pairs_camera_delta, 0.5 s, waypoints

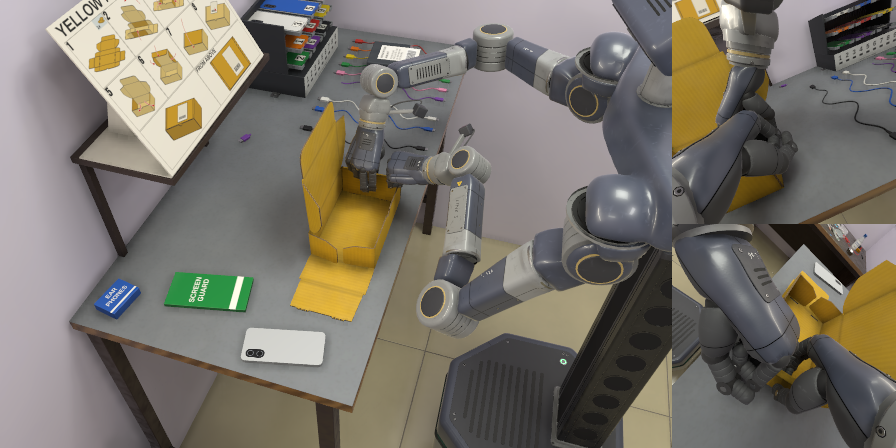R 85 -100 1415, 6 58 81, -31 79 -53, 12, tips 16 34 123, 23 62 124, 8 61 123, -10 43 56, -22 42 51. L 146 -110 1418, -13 32 94, 91 42 -1, 0, tips 35 -65 102, 20 -42 63, 6 -40 63, -10 -38 58, -22 -38 55. Base. Camera 1005, -2 -69 -73

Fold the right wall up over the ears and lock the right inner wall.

R: position x=-1 y=+0 z=+4 rotation rx=+0.0 ry=+0.1 rz=-0.1 grip=-1 thumb thumb_x=+0 thumb_y=+0 thumb_z=+0 index index_x=+0 index_y=+0 index_z=+0 middle middle_x=+0 middle_y=-1 middle_z=-1 ring ring_x=+0 ring_y=+0 ring_z=+0 little little_x=+0 little_y=+0 little_z=+0 | L: position x=-2 y=+12 z=+13 rotation rx=+0.5 ry=+0.8 rz=-1.0 thumb thumb_x=+0 thumb_y=+0 thumb_z=+0 index index_x=+0 index_y=+0 index_z=+0 middle middle_x=+0 middle_y=+0 middle_z=+7 ring ring_x=-1 ring_y=+1 ring_z=+2 little little_x=+0 little_y=+0 little_z=+1
